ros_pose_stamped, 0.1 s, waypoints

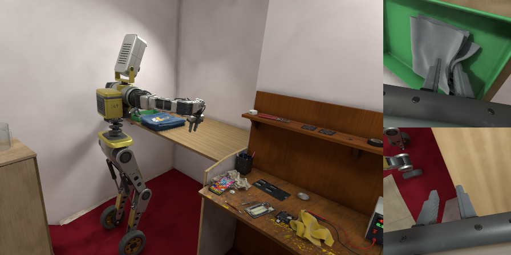R 394 -299 969, 2 26 -97, 100 -7 0, 30. L 408 518 868, 53 11 -84, -84 -8 -54, 22. Base. Camera -599 -1417 1492, 63 71 -32, 76 -64 6
right_pose: {position: {x: 0.3942, y: -0.2987, z: 0.9693}, orientation: {x: -0.727, y: -0.674, z: -0.095, w: 0.089}}
right_gripper: {position: 0.0303}
left_pose: {position: {x: 0.4082, y: 0.5183, z: 0.8679}, orientation: {x: -0.714, y: 0.640, z: -0.169, w: 0.227}}
left_gripper: {position: 0.0222}
base: {forward: 0.0000, left: 0.0000, turn_left: 0.000}

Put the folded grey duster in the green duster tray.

right_pose: {position: {x: 0.3946, y: -0.2986, z: 0.9692}, orientation: {x: -0.727, y: -0.674, z: -0.094, w: 0.089}}
left_pose: {position: {x: 0.4036, y: 0.5178, z: 0.8677}, orientation: {x: -0.715, y: 0.642, z: -0.164, w: 0.224}}
base: {forward: -0.0003, left: 0.0000, turn_left: 0.000}
